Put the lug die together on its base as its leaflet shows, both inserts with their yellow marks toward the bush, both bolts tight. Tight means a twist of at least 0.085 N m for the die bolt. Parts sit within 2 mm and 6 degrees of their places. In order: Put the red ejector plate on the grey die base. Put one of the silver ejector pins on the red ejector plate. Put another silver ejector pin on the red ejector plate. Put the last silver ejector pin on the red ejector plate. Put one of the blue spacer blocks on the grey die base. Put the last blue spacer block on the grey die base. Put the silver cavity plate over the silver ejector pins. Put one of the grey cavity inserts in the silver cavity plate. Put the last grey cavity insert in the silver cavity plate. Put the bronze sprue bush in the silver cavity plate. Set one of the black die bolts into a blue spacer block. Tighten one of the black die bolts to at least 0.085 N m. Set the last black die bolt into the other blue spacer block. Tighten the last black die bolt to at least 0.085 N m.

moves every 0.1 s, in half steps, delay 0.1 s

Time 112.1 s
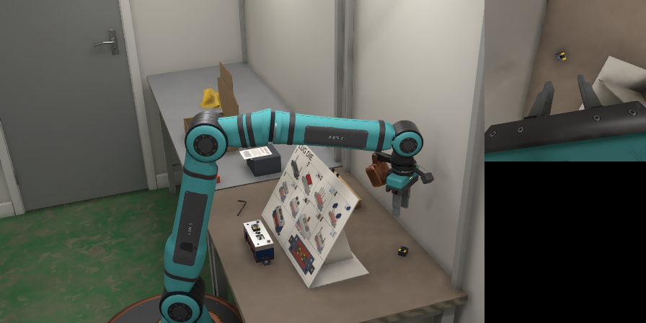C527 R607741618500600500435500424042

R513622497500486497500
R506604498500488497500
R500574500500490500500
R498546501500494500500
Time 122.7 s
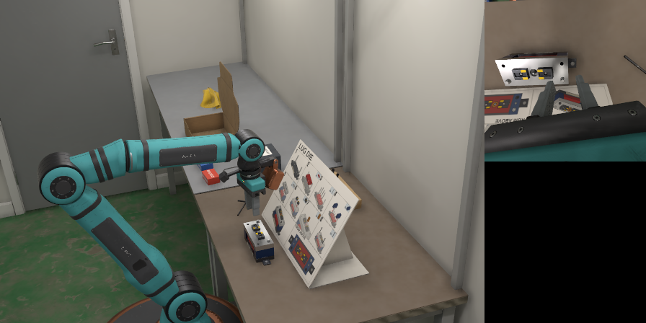C527 R497752653501600499455501589036

R507486634502468501500
R517490639502468501500
R530496640502468501500
R540502638502468501500
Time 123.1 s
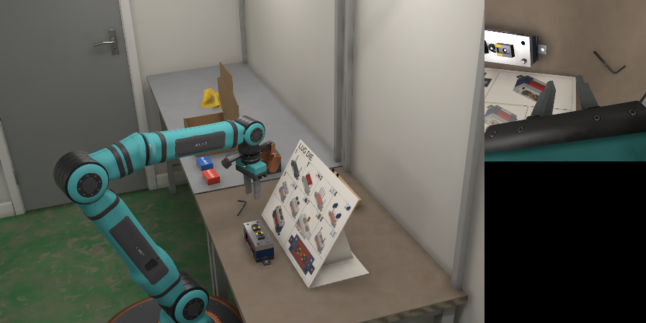C527 R498749675501600499439501579036

R551508634502466501500
R562512629501466501500
R571518622501466501500
R580522616503466500500
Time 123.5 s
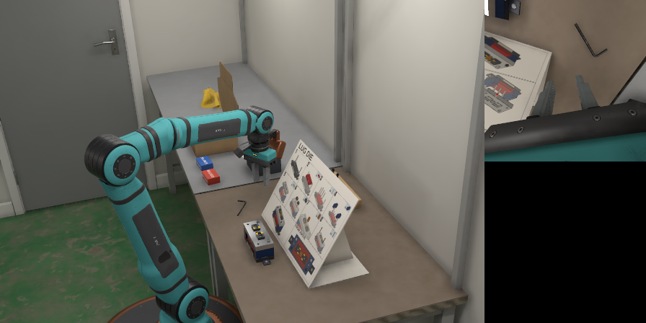C527 R507751696500600499425501566036

R588528609503466500500
R596532598503466500500
R607540582502466499500
R615546566502466499500
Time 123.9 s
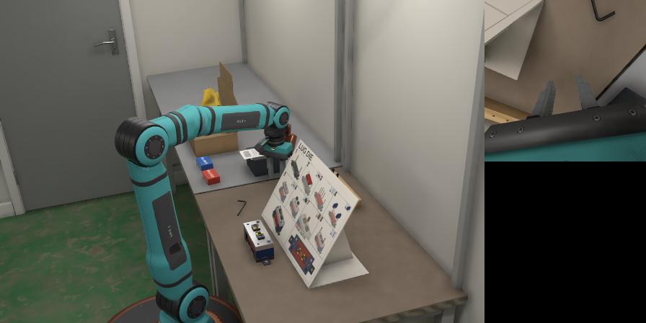C527 R520755712500600500415500552036

R618550545502468499500
R615550527500470500500
R599546508500474500500
R574540498500480500500
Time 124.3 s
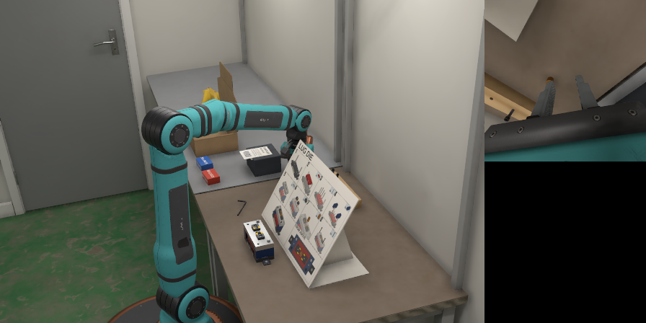C527 R541764722499600500406500534036

R546526493501486497500
hold
R507504496
hold
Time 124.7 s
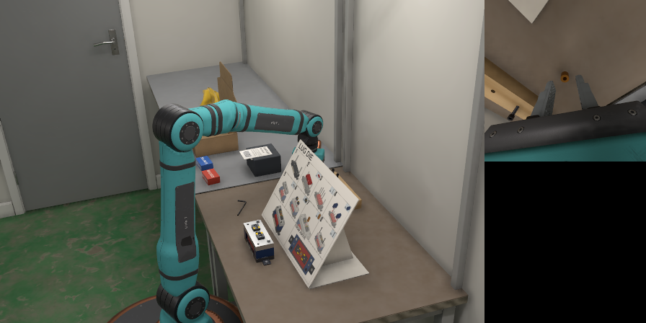C527 R549768722500600500403500526036

R499498498
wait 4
R497496497
hold
hold
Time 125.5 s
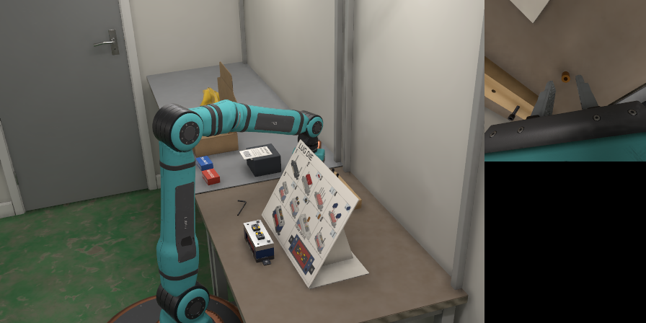C527 R549769721500600500403500526036

hold
R498510501500500500494
R498520501
R498528501
R498528499
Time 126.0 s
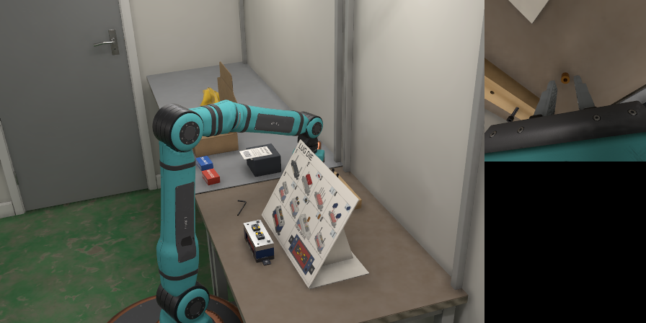C527 R549769721500600500403500526030

R498518499
hold
hold
R499498498
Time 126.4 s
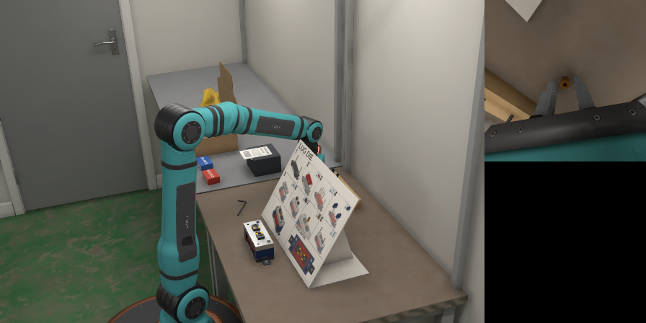C527 R549774722500600500403500526030

hold
hold
R498498499500500500470
hold
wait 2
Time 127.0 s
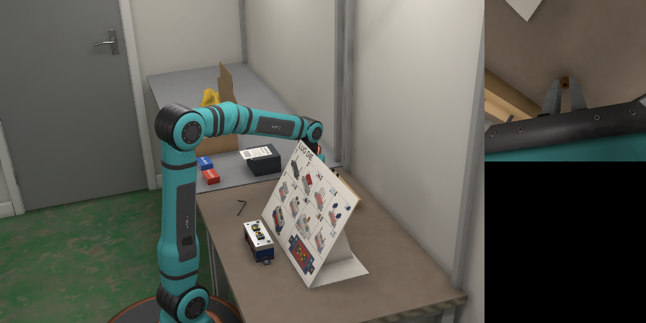C527 R549774721500600500403500526015

R498492499
R496482499
R482474501500498500500
R458468505500496500500
R427464505500492500500
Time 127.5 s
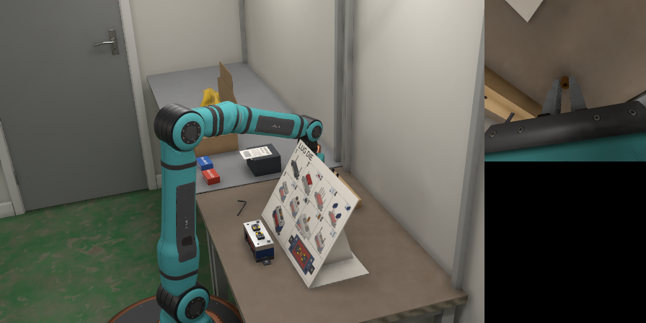C527 R548772722500600500403500526015

R401458499500488500500
R385452485500484500500
R380448468500482502500
R385448445500482502500
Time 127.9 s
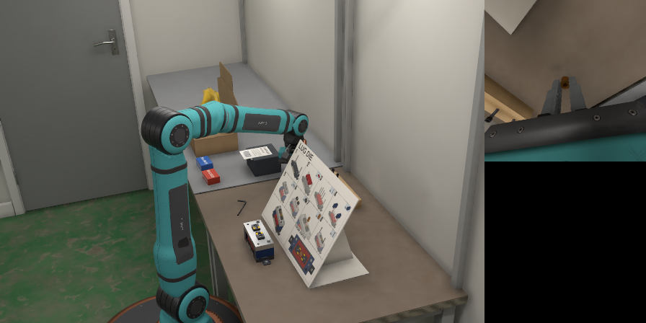C527 R534766722501600499402501520015

R394448427500482502500
R404452411500484502500
R415456397500484502500
R425460389500484500500
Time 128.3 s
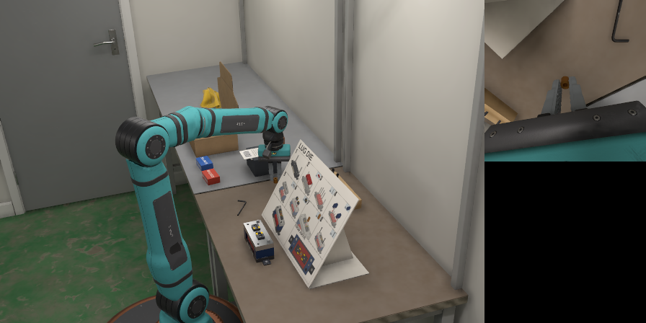C527 R516758711500600500400500510015

R435464380500482500500
R444468375500482500500
R453474371498482500500
R461482366498484500500
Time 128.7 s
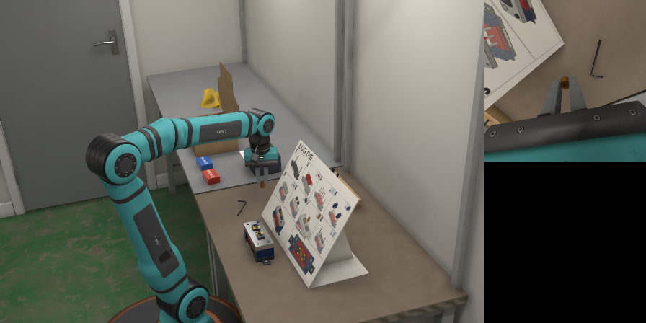C527 R505752693500600501400500500015

R470490363498484500500
R478496363498484500500
R485502366498482500500
R492508368498484500500
